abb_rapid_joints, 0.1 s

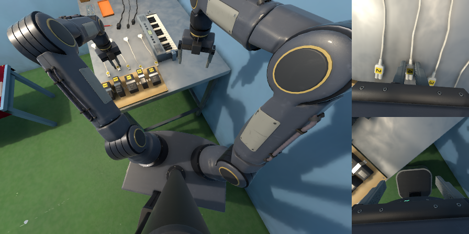R joints -48 35 -18 76 -6 82 34, 446 11 176, 0 1 -100, 0 -100 -1, 110. L joints 23 34 -5 73 -17 65 27, 501 469 16, 0 1 -100, 73 -68 0, 19. Torso joints 383. Camera 28 12 571, 35 7 -93, 19 -98 0
T_ROB_R: MoveAbsJ [-48.2,34.6,-18.3,75.9,-6.2,81.6,33.5], vmax, fine, tool0;
T_ROB_R: g_MoveTo 110.0;
T_ROB_L: MoveAbsJ [22.9,34.1,-4.7,72.5,-17.2,65.0,26.8], vmax, fine, tool0;
T_ROB_L: g_MoveTo 18.8;
Set_torso [383.1];

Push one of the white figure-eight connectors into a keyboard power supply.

T_ROB_R: MoveAbsJ [-47.0,37.1,-16.1,73.3,-2.6,79.6,33.1], vmax, fine, tool0;
T_ROB_R: g_MoveTo 70.0;
T_ROB_L: MoveAbsJ [24.0,32.7,-3.3,71.6,-15.4,66.8,23.9], vmax, fine, tool0;
T_ROB_L: g_MoveTo 0.0;
